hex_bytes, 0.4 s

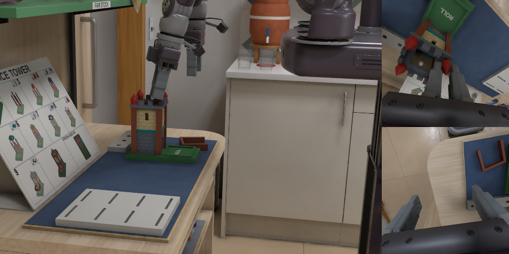R 16 258 1735, 0 100 0, -15 0 -99, 94. L -81 277 1436, -22 97 -6, 25 0 -97, 17. Base. Camera 467, 1 25 97, 100 -2 0

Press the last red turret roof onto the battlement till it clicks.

8008008008008008000008187F5874800800800FEC800800800
